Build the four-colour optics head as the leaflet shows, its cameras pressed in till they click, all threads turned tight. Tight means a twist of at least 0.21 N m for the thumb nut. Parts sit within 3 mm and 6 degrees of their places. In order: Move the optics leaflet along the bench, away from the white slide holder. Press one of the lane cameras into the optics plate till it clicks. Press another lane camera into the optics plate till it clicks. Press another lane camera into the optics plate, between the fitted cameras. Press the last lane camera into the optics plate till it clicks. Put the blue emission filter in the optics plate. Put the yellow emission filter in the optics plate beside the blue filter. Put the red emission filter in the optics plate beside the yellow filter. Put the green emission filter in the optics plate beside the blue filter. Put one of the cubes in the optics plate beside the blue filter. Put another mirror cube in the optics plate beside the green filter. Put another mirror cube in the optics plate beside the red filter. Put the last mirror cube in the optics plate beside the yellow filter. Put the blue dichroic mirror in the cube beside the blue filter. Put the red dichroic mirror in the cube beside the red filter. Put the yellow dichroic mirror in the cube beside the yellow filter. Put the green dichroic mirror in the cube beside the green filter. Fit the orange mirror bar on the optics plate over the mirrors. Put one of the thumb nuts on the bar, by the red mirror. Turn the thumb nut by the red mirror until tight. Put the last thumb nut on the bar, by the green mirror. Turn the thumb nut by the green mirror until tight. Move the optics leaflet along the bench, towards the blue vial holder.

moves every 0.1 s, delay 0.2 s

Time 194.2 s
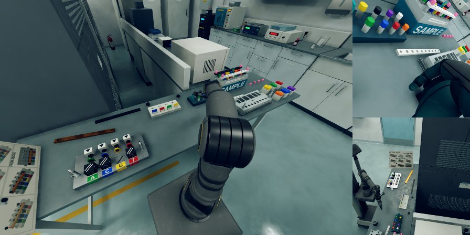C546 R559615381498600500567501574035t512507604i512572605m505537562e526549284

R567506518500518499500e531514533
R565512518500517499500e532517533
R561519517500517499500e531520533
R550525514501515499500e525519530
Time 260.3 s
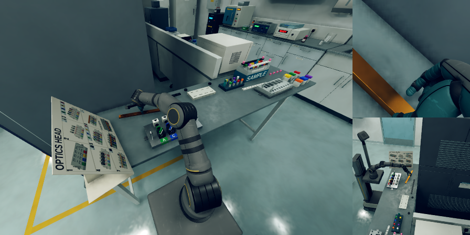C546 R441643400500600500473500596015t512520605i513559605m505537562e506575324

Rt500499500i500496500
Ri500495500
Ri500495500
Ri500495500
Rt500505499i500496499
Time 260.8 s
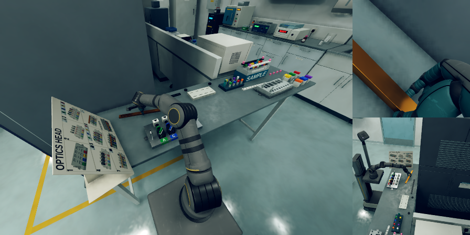C546 R441643401500600500473500596013t512520605i513555606m505537562e507576325

Rt501512497i501490496m500500498
Rt502518495i503485494m500500497
R501495500i503485494
R500485500m500500497
R502471497500499500500i502485495
R505455492500498500500m500500497
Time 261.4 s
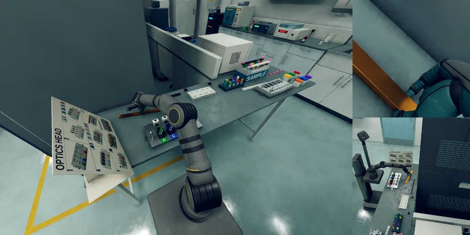C546 R441643400500600500473500596010t513522604i514553605m505537560e507575325

R511448483499497500500
R517448473499496500500
R524456462499495500500m500500498
R529466454499495500500
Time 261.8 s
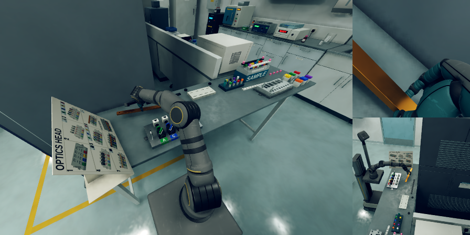C546 R444628396500600500470500595010t513522604i514553605m505537556e512568319

R533476449499495500500
R536484447499495500500m500500498
R540488451499496499500
R544491457499496499500
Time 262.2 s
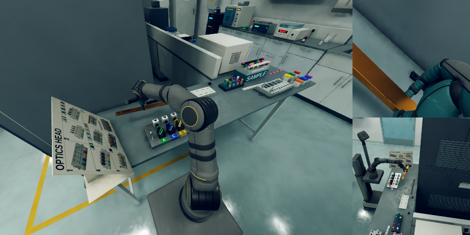C546 R452619383499600500465500594010t513522604i514553605m505537555e521555303

R548494464498496498500m500501499
R553495471498496499500
R558493477498496499500
R561490482499496500500
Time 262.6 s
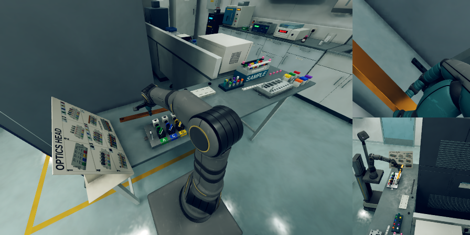C546 R467616369501600499460501592010t513522604i514553605m505537553e518548279

R562490485500495501500
R559494487500495501500
R551499489
R537507492499497500500
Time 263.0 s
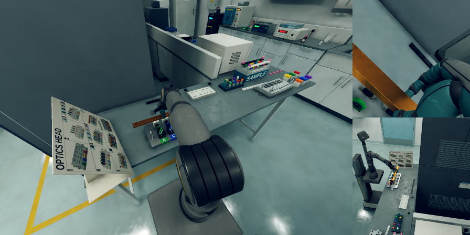C546 R489613362500600498455502589011t513522604i514553605m505538553e514549265

R523511496
R512509499
R505505500
hold
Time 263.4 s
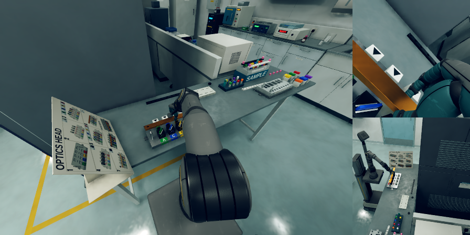C546 R499616360500600498453502588011t513522604i514553605m505538553e516549264

hold
hold
R500500501500501499500
hold
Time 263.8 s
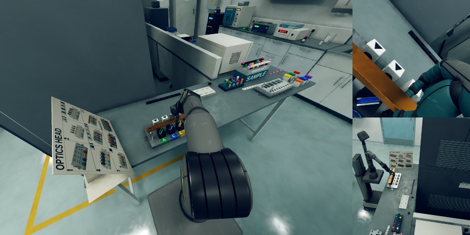C546 R499617360501600497453502588011t513522604i514553605m505538553e516549264

R500501501501502499500
R500502501502502500500
R500502501502502500500
R500501501501502500500
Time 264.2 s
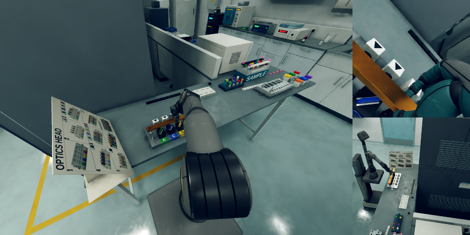C546 R499617360501600498454502589011t513522604i514553605m505538553e515549263

Rt503516495
R501500501
hold
hold
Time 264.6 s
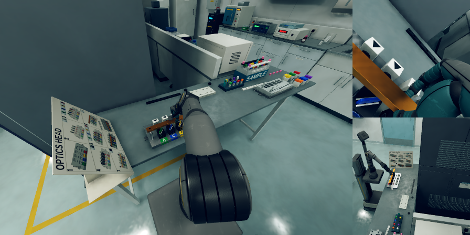C546 R499618360501600499456501590010t514522604i514553605m505538553e515549263

hold
R500499501501499500500
hold
R500499500501497499500
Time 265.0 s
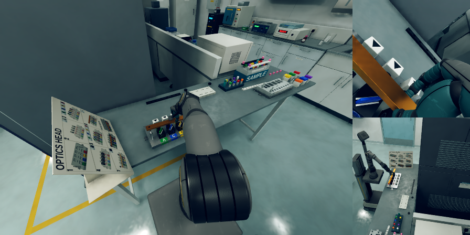C546 R499618360501600500456501590010t514522604i514553605m505538553e515549263

R499499500501496499500
R499499500501496499500
R500499500501497499500
hold
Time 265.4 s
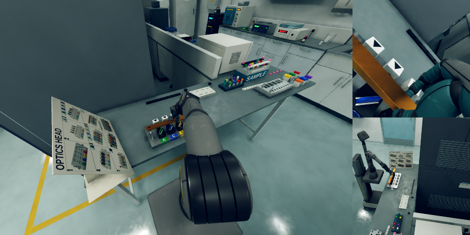C546 R499618360502600501452500588010t514523604i514553605m505538553e516549263

hold
hold
Rt500516496
R500500501
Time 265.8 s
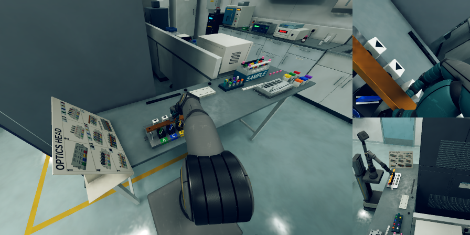C546 R499618360503600502451500587010t514523604i514553605m505538553e516549263

R500501501499499500500
R500502501
R501502501
R500502501
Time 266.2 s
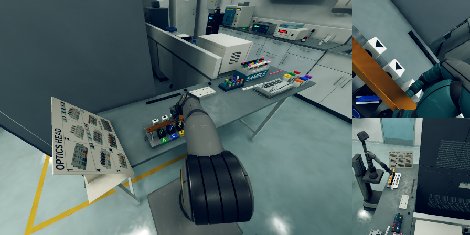C546 R499618360503600501451501587010t513522604i514553605m505538553e516549263

R500502501
hold
hold
R501501500
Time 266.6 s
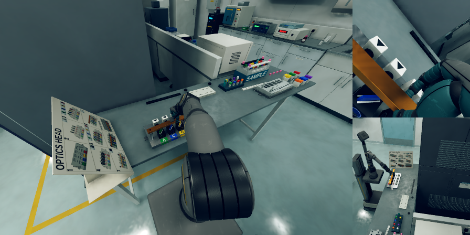C546 R499619360503600501450501587010t513522604i514553605m505538553e516549264

R501502500
R501503500
R500504501
R500499501
R500499500500500500500
hold
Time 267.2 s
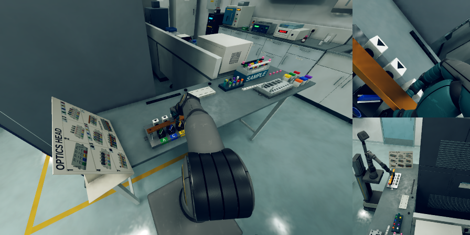C546 R499619360503600501450500587010t513523604i514553605m505538553e516549264

hold
hold
hold
R501499500
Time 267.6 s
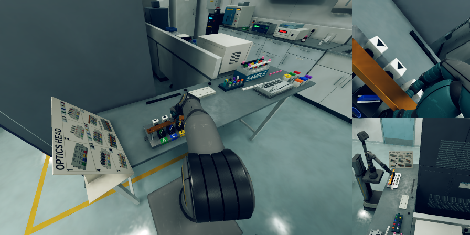C546 R499619360503600501450500587010t513523604i514554605m505538553e516549263

R501498500
hold
R500499501500501500500
R500499501499502500500
R500498501499503500500
R500497501499503500500
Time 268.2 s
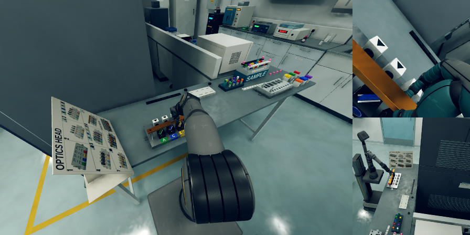C546 R499619360503600501451500587010t513522605i514553605m505538553e516549263

R500497501499503499500
hold
hold
hold
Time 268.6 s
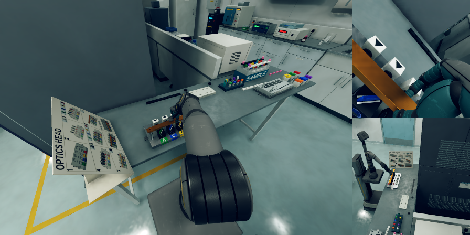C546 R499618360504600500454502589010t513522605i514553605m505538553e515549263

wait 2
R500498501500500501500
R500499501
R500500501
R500502501
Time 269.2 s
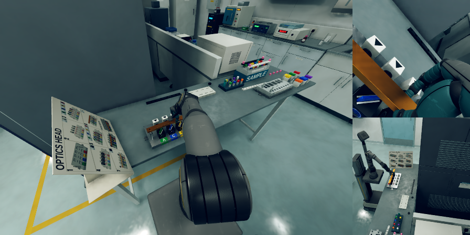C546 R499618360503600500454502589010t513522605i514553605m505538553e515549263

R500502501500501500500
Rt502516495
hold
R501500500
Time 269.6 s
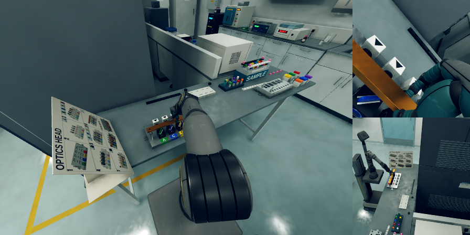C546 R499619360503600500455502589010t513522604i514553605m505538553e515549263

R501501499
hold
R500503500
R500504501
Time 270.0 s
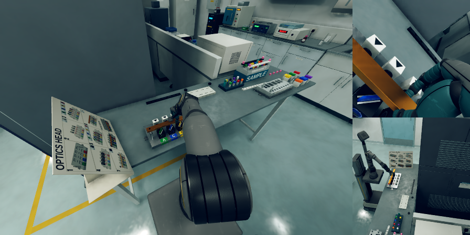C546 R499619360503600500455501589010t514523604i514554605m505538553e515549263

R499506502
R500499501
hold
hold
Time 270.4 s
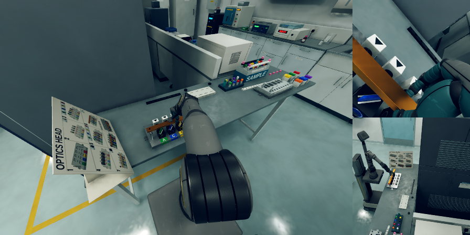C546 R499619360503600500455501589010t513522604i514553605m505538553e515549263

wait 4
R500498501
R500497501
R500496501500499500500
R500496501501498500500
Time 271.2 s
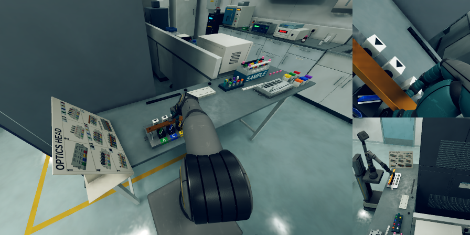C546 R499619360503600500455502589010t513522604i514553605m505538553e515549263

R500498501
hold
R501501501
R501502501
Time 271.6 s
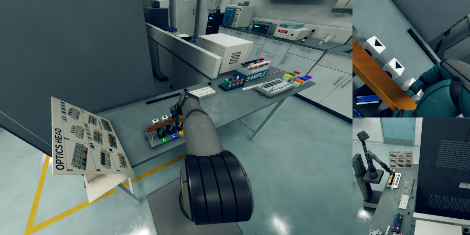C546 R499618360503600501454501589010t514522604i514553605m505538553e516549263

R500502501
R500502501
hold
R500501500
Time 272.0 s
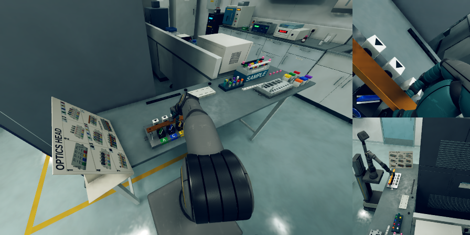C546 R499619360503600501454501589010t514522604i514553605m505538553e516549263

R501501499
hold
R501501500
R500502501
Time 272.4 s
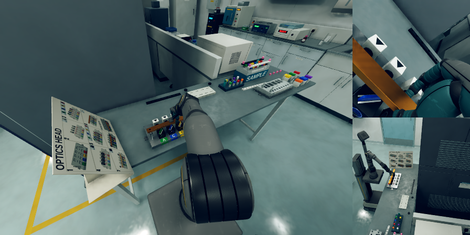C546 R499619360503600501453501589010t514522604i514553605m505538553e516549263

R500504502
R499505502
R500505501
R500505500
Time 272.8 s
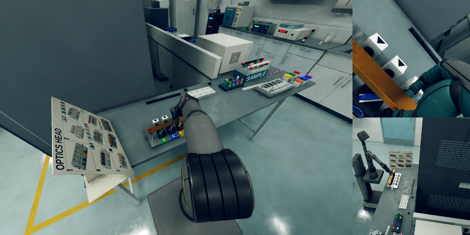C546 R499621360503600501454501589010t514522604i514553605m505538553e516549264

R501506500
R500506501
R500506501
R500506501
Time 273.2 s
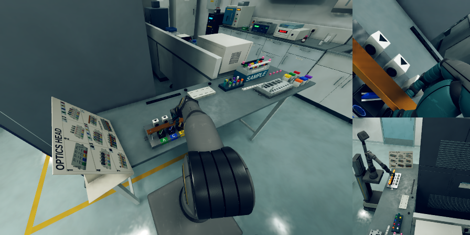C546 R499623360503600501453501589010t514522604i514553605m505538553e516549264

R500506500
R501505501
hold
hold
